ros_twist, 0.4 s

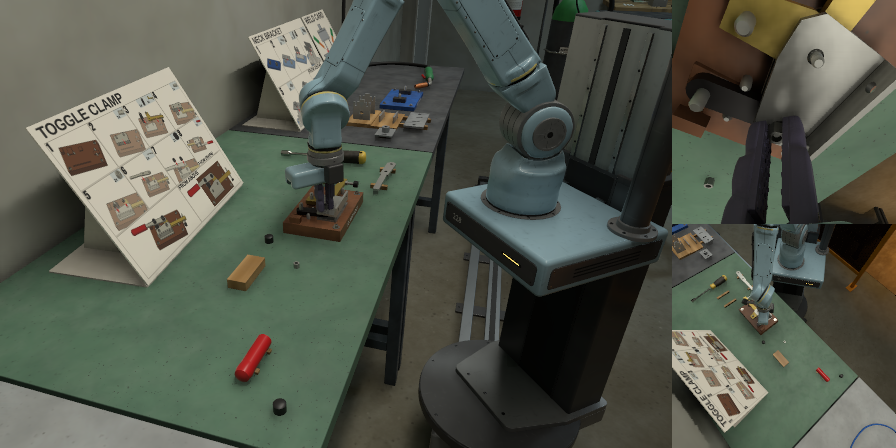R 486 -73 904, -2 2 -100, -99 -10 2, 9. Base. Camera 823 767 1363, -34 -80 -49, -92 39 1

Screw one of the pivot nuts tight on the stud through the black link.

twist: {linear: {x: 0.002, y: 0.010, z: 0.000}, angular: {x: -0.06, y: 0.02, z: -2.13}}
gripper: {position: 0.000}
cmd_vel: {linear: {x: 0.000, y: 0.000}, angular: {z: 0.000}}
